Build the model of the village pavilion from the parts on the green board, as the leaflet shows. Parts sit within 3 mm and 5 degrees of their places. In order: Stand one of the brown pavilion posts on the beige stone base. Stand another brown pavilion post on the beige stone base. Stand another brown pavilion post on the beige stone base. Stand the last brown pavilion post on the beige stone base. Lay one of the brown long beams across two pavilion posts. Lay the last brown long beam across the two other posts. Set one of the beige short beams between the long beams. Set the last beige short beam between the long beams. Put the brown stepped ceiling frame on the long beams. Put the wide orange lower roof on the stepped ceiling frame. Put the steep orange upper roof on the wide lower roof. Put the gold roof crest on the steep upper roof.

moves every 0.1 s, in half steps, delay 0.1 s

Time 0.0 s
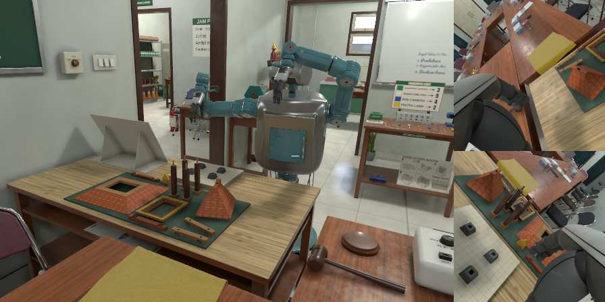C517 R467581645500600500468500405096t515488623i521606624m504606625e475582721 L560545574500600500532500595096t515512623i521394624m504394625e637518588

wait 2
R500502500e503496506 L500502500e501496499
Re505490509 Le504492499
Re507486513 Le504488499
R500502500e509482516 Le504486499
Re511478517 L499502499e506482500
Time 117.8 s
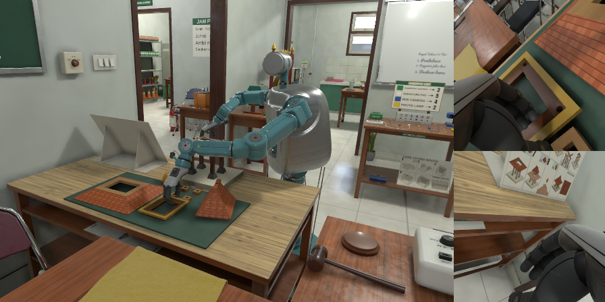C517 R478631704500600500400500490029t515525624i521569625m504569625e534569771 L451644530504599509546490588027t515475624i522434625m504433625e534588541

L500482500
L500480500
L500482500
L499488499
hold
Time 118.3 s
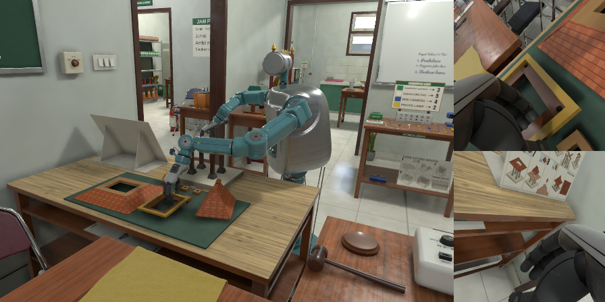C517 R478631704500600500400500490029t515525624i521569625m504569625e534569771 L451640530504599509546490588026t515474624i521433625m504433625e534587540

L500498500
hold
L501498501
L508494512500506500500e507494487
L516488523499516501500
L523480536499524501500
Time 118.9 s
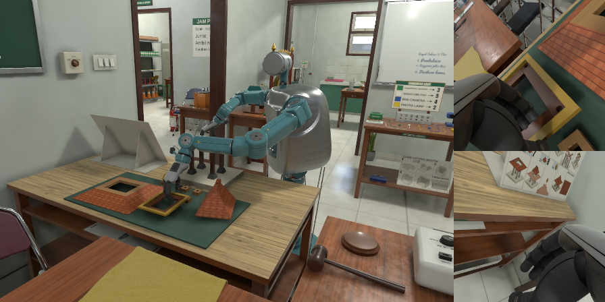C517 R478631704500600500400500490029t515525624i521569625m504569625e534569771 L452639531504599509547490588026t515474624i521433625m504433625e535586539

L531476548500532500500
L535474552500536500500
L537474553500536500500
L534472553500534500500
L532474552500534500500
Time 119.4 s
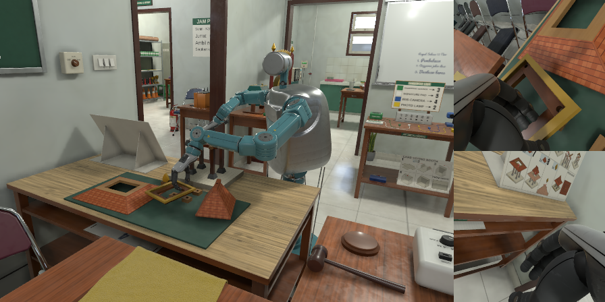C517 R478631704500600500400500490029t515525624i521569625m504569625e534569771 L460633544505600507570491571026t515474624i521433625m504433625e543586531

L528478542500528500500
L520484530501520499500
L509492516501510499500
hold
hold
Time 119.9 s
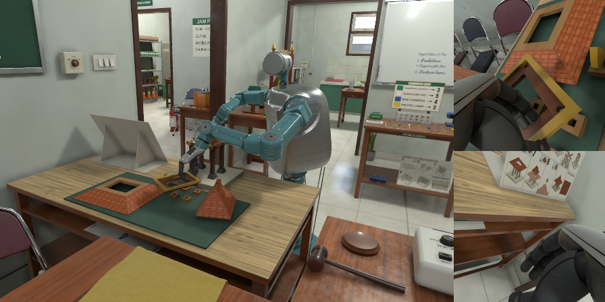C517 R478631704500600500400500490029t515525624i521569625m504569625e534569771 L466628553507600506584491554026t515474624i521433625m504433625e547584528

hold
R500496500 L500494500
R500484500e508506500 L500482500e504496504
R500468500e516502499 L500466500500500503500e508490512
R503458500e517488498 L503454500e509482516
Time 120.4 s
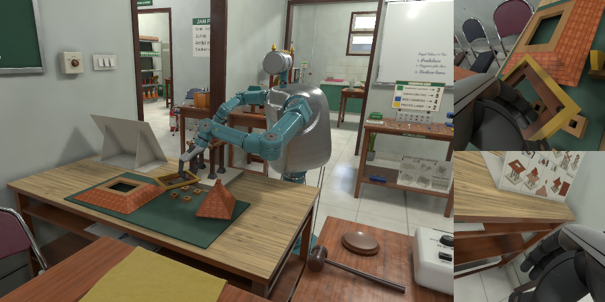C517 R477629704500600500400500490029t515525624i521569625m504569625e535569771 L465625553507600506584491554026t515474624i521433625m504433625e547584528

R501448501e516480496 L501448499e506476519
R500444500e514478495 L500444500e504472519
R500452500e511476495 L500450500e504470516
R500458500e510474496 L500458500e504470516
R500458500e511474495 L499460501e504470516
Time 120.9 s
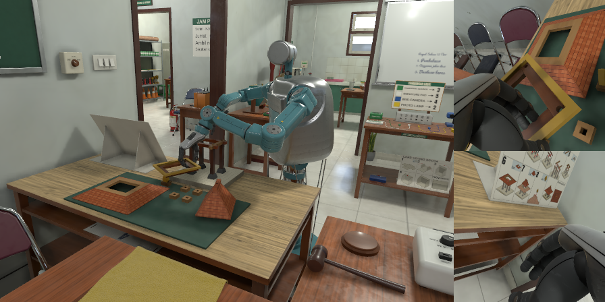C517 R478615704500600500400500490029t515525624i521569625m504569625e539564770 L466611553506600506584492554026t515474624i521433625m504433625e549577533

R500460500e510474493 L500458500e505468514
R500462500e510474493 L500460500e505468514
R500458500e510476493 L500458500e504470516
R499458499e510480493 L499458501e502472517
R500466500e512484492 L500466500e504476519
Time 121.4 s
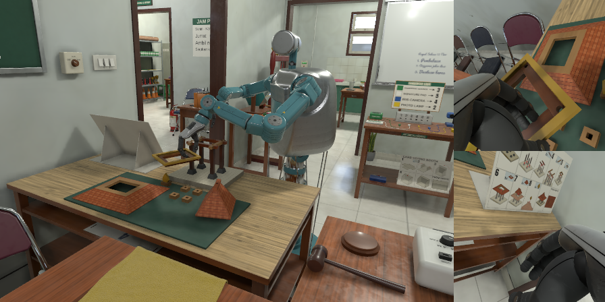C517 R478603704500600500400500490029t515525624i521569625m504569625e542557768 L466600553506600506584492554026t515474624i521433625m504433625e550569537

R500478500e513488490 L500476500e505480520
R500490500e510502490 Le504496519
Re506512495
hold
hold
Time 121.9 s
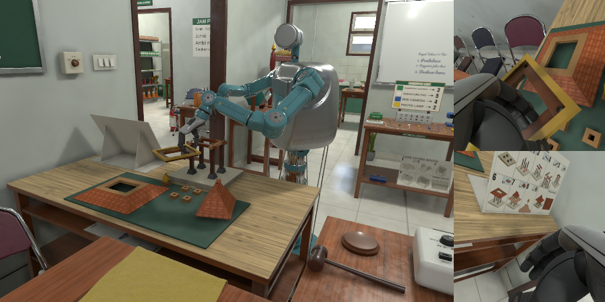C517 R478600704500600500400500490029t515525624i521569625m504569625e544556766 L466597553506600506584491554026t515474624i521433625m504433625e551566541

L500496500500500500500
L501498501500502500500
L507496513500508500500
L516492526500516500500
L527486540499528501500t501478493i499515495
